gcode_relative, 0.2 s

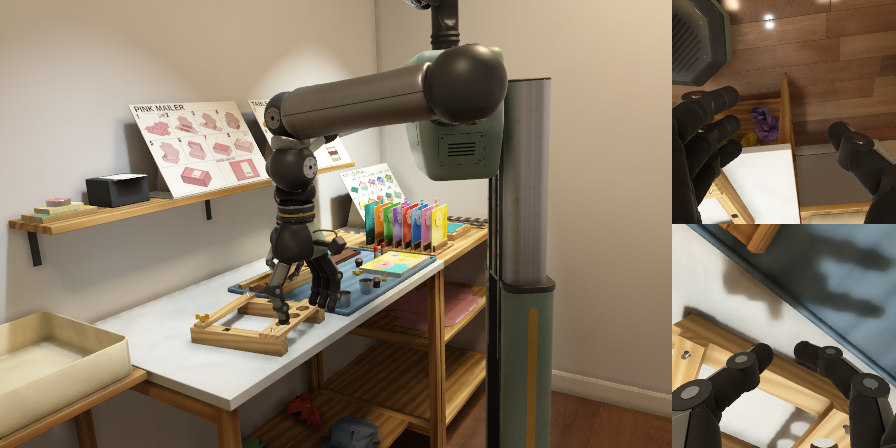R 483 -189 97, 11 -4 -99, -99 -14 -10, 15, tips 0 -17 145, 23 102 129, 0 15 147, -23 102 129. L 375 434 236, 0 0 -100, 70 71 0, 66, tips 0 43 145, 23 -41 147, 0 -41 147, -23 -41 147. Base. Camera 291 1284 560, 3 -98 -21, -100 -1 -6

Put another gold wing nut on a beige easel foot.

T1 G91 G1 X-29.9 Y-37.2 Z-1.2 A1.8 B0.6 C-14.5 S15.5
T2 G91 G1 X0.0 Y0.0 Z0.0 A0.0 B0.0 C0.0 S65.9
